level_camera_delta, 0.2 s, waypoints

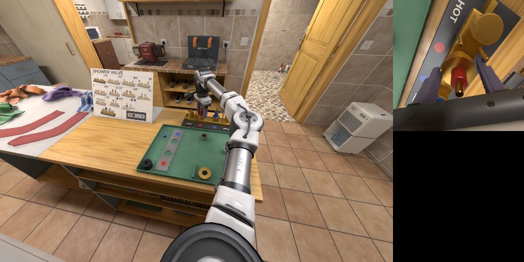R 32 449 658, 1 100 2, -50 -1 87, 58. Base. Camera 1380, 0 67 74, 100 0 0

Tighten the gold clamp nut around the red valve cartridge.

R500500500499443499500 B500500500
